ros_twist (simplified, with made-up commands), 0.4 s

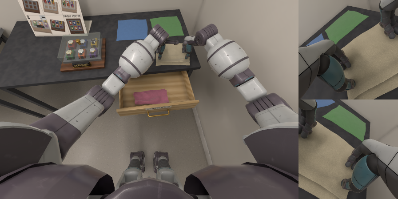R 751 -265 862, -5 0 -100, 100 8 -5, 40, tips 21 27 153, 30 87 155, 6 88 154. L 746 -76 862, -5 0 -100, -100 4 5, 39, tips 22 -28 154, 29 -87 155, 6 -88 154. Base. Head 0 66. Camera 91 0 1522, 41 0 -91, 0 -100 0

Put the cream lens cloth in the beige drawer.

right_twist: {linear: {x: 0.000, y: 0.000, z: -0.003}, angular: {x: 0.00, y: 0.00, z: 0.00}}
right_gripper: {position: 0.041}
right_thumb: {thumb_x: 0.000, thumb_y: 0.000, thumb_z: 0.000}
right_index: {index_x: 0.002, index_y: 0.006, index_z: 0.001}
right_middle: {middle_x: 0.000, middle_y: 0.000, middle_z: 0.000}
left_twist: {linear: {x: -0.001, y: -0.001, z: -0.005}, angular: {x: 0.00, y: 0.00, z: 0.00}}
left_gripper: {position: 0.040}
left_thumb: {thumb_x: 0.000, thumb_y: 0.000, thumb_z: 0.000}
left_index: {index_x: 0.003, index_y: -0.003, index_z: -0.003}
left_middle: {middle_x: 0.000, middle_y: 0.000, middle_z: 0.000}
cmd_vel: {linear: {x: 0.000, y: 0.000}, angular: {z: 0.000}}
head: {pan: 0.00, tilt: 0.00}
